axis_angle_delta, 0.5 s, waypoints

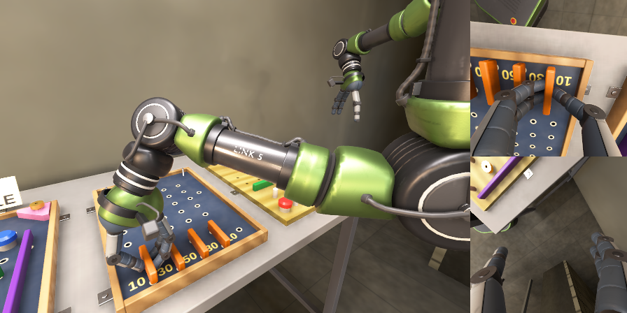R 685 -52 186, 0 0 -100, 100 0 0, 126, tips 0 -75 146, 12 74 147, -12 74 147. L 170 549 29, 3 -4 -100, -54 84 -5, 6, tips 0 12 144, 12 -11 146, -12 -11 146. Base. Camera -129 412 336, 93 -5 -36, -5 -100 0

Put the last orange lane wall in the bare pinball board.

right position: 0.1 0.0 0.0; rotation: 0.38 -0.92 -0.03 0.1
left position: -0.1 -0.1 -1.6; rotation: 0.06 -0.09 -0.99 0.5; gripper: 0.0; thumb: 0.0 -2.0 -1.0; index: 0.0 1.7 -0.7; middle: 0.0 1.8 -0.8
base: 0.0 0.0 -0.1
